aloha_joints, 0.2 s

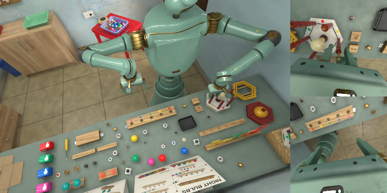R joints 132 76 -110 132 -113 117 -165, 338 -320 309, -1 0 -100, 0 -100 0, 110. L joints 104 43 -117 118 106 -80 95, 405 183 129, 1 0 -100, -7 -100 0, 37. Torso joints 335. Base. Camera 836 -270 1042, -51 0 -86, 19 97 -11
[1.809, 0.742, -2.048, 2.068, 1.842, -1.391, 1.655, 0.34, 2.299, 1.334, -1.916, 2.304, -1.980, 2.046, -2.871, 1.00, 0.335, 0.000, 0.000, 0.000]

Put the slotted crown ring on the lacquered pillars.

[1.934, 0.775, -2.021, 2.112, 1.996, -1.470, 1.644, 0.34, 2.298, 1.333, -1.916, 2.304, -1.980, 2.045, -2.871, 1.00, 0.335, 0.000, 0.000, 0.000]
